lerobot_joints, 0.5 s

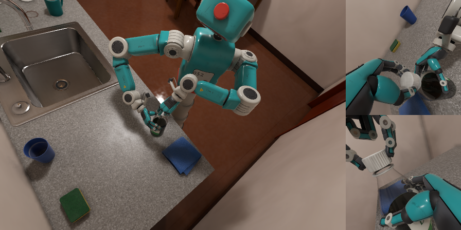R joints -2 74 -36 111 10 26 122, 277 -138 110, -2 98 -22, 100 2 0, 59, tips 10 -6 81, 15 65 84, 3 61 84, -8 62 81, -19 61 71. L joints 97 -1 -92 105 59 -72 71, 272 -141 181, -1 0 -100, -75 66 1, 22, tips 9 -16 82, 16 -48 83, 3 -49 82, -7 -27 38, -14 -27 34. Torso joints 472. Camera 643 -200 787, -52 14 -85, -11 97 22
{"right_j1.pos": -1.7, "right_j2.pos": 74.0, "right_j3.pos": -36.2, "right_j4.pos": 111.1, "right_j5.pos": 10.2, "right_j6.pos": 25.7, "right_j7.pos": 122.1, "right_grip.pos": 93, "right_thumb_x.pos": 9.9, "right_thumb_y.pos": -6.2, "right_thumb_z.pos": 81.4, "right_index_x.pos": 14.7, "right_index_y.pos": 64.7, "right_index_z.pos": 83.6, "right_middle_x.pos": 2.9, "right_middle_y.pos": 61.1, "right_middle_z.pos": 83.6, "right_ring_x.pos": -8.4, "right_ring_y.pos": 61.9, "right_ring_z.pos": 80.8, "right_little_x.pos": -18.7, "right_little_y.pos": 61.0, "right_little_z.pos": 71.4, "left_j1.pos": 97.2, "left_j2.pos": -1.0, "left_j3.pos": -92.3, "left_j4.pos": 105.1, "left_j5.pos": 59.3, "left_j6.pos": -72.0, "left_j7.pos": 71.4, "left_grip.pos": 35, "left_thumb_x.pos": 9.0, "left_thumb_y.pos": -16.3, "left_thumb_z.pos": 81.8, "left_index_x.pos": 16.3, "left_index_y.pos": -47.8, "left_index_z.pos": 82.8, "left_middle_x.pos": 3.3, "left_middle_y.pos": -48.8, "left_middle_z.pos": 82.3, "left_ring_x.pos": -6.8, "left_ring_y.pos": -27.1, "left_ring_z.pos": 37.6, "left_little_x.pos": -14.0, "left_little_y.pos": -27.1, "left_little_z.pos": 33.9, "t1.pos": 472.4}

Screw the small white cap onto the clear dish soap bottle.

{"right_j1.pos": -1.6, "right_j2.pos": 74.1, "right_j3.pos": -36.3, "right_j4.pos": 110.9, "right_j5.pos": 10.2, "right_j6.pos": 25.9, "right_j7.pos": 122.3, "right_grip.pos": 70, "right_thumb_x.pos": 9.3, "right_thumb_y.pos": 28.9, "right_thumb_z.pos": 80.4, "right_index_x.pos": 13.5, "right_index_y.pos": 51.2, "right_index_z.pos": 84.7, "right_middle_x.pos": 3.3, "right_middle_y.pos": 49.9, "right_middle_z.pos": 81.6, "right_ring_x.pos": -7.9, "right_ring_y.pos": 54.8, "right_ring_z.pos": 80.9, "right_little_x.pos": -18.1, "right_little_y.pos": 59.0, "right_little_z.pos": 72.4, "left_j1.pos": 89.9, "left_j2.pos": 3.0, "left_j3.pos": -85.7, "left_j4.pos": 89.4, "left_j5.pos": 95.3, "left_j6.pos": -57.6, "left_j7.pos": -12.9, "left_grip.pos": 10, "left_thumb_x.pos": 14.0, "left_thumb_y.pos": -48.3, "left_thumb_z.pos": 64.6, "left_index_x.pos": 13.9, "left_index_y.pos": -29.0, "left_index_z.pos": 76.8, "left_middle_x.pos": 3.8, "left_middle_y.pos": -32.7, "left_middle_z.pos": 75.3, "left_ring_x.pos": -6.6, "left_ring_y.pos": -28.2, "left_ring_z.pos": 36.9, "left_little_x.pos": -13.7, "left_little_y.pos": -27.1, "left_little_z.pos": 33.7, "t1.pos": 472.3}
